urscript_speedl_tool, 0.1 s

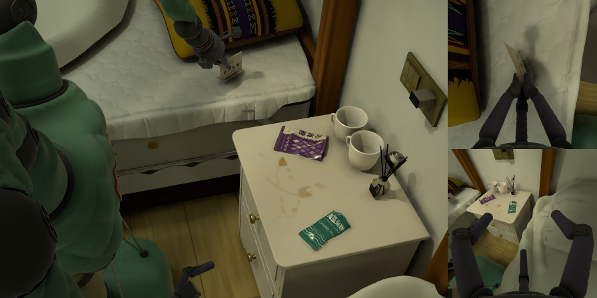R 3 829 426, 74 31 59, 67 -42 -62, 102. L 6 1058 1332, 43 84 34, 67 -5 -74, 7. Camera 1597, 0 74 68, 100 0 0

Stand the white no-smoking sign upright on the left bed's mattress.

speedl(in_tool([0.000, 0.000, 0.000, 0.00, 0.00, 0.00]), a=5) # right
rq_move(0) # right
speedl(in_tool([-0.016, -0.002, 0.017, 0.00, 0.00, 0.00]), a=5) # left
rq_move(255) # left
